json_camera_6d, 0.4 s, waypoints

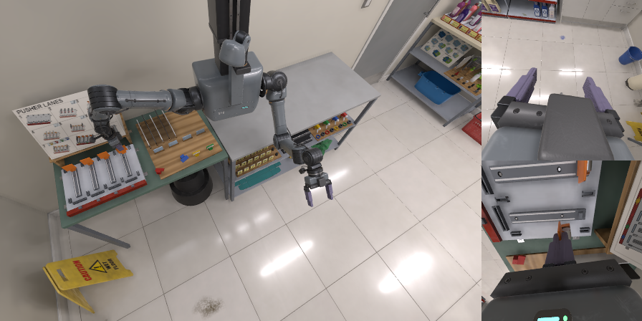R -714 -74 1273, -4 50 87, -58 -72 39, 3. L 366 181 985, 24 95 18, -94 27 -20, 94. Base. Camera 2075, 4 -50 -87
{"right": {"position": [-0.714, -0.074, 1.273], "rotation": [-0.816, 0.487, -0.312, -0.578, -0.719, 0.387], "gripper": 0.003}, "left": {"position": [0.366, 0.181, 0.985], "rotation": [0.241, 0.123, -0.963, -0.941, 0.271, -0.201], "gripper": 0.094}, "base": [0.000, 0.000, 0.000]}

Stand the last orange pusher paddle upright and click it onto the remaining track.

{"right": {"position": [-0.752, -0.090, 1.297], "rotation": [-0.881, 0.393, -0.264, -0.472, -0.775, 0.421], "gripper": 0.000}, "left": {"position": [0.366, 0.182, 0.985], "rotation": [0.241, 0.123, -0.963, -0.941, 0.272, -0.200], "gripper": 0.094}, "base": [0.000, 0.000, 0.000]}
